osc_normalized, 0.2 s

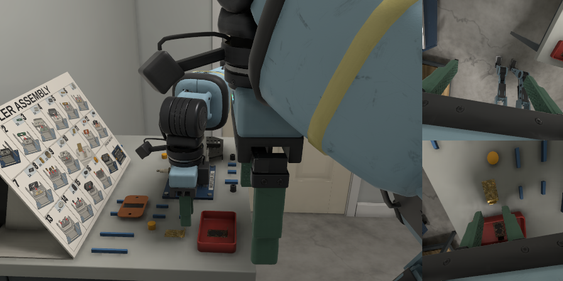R 506 -33 51, 0 0 -100, -4 -100 0, 32. L 411 287 281, 0 0 -100, 0 -100 0, 110. Base. Camera 452 575 471, 1 -92 -39, -100 -1 0

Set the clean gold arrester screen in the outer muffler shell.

[0.015, 0.003, -0.039, 0.000, 0.000, 0.000, 0.42, 0.000, 0.000, 0.000, 0.000, 0.000, 0.000, -1.00, 0.000, 0.000, 0.000]
